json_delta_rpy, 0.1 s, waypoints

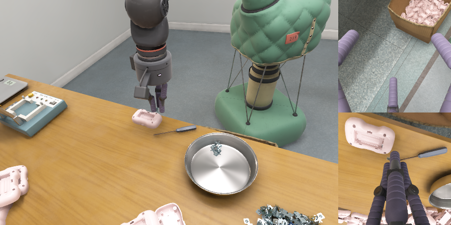R 459 -717 819, 1 -9 -100, -5 99 -9, 12. L 600 49 855, 6 -79 -62, -98 -17 13, 102. Camera 869 -761 1171, -72 12 -68, 29 95 -14

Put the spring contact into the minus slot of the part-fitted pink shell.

{"right": {"position": {"x": -17.9, "y": -10.2, "z": -22.1}, "rotation": {"roll": -2.4, "pitch": 2.6, "yaw": -0.5}, "grip": 0.11}, "left": {"position": {"x": 0.5, "y": 0.0, "z": 0.4}, "rotation": {"roll": -0.1, "pitch": -0.1, "yaw": 0.0}}}
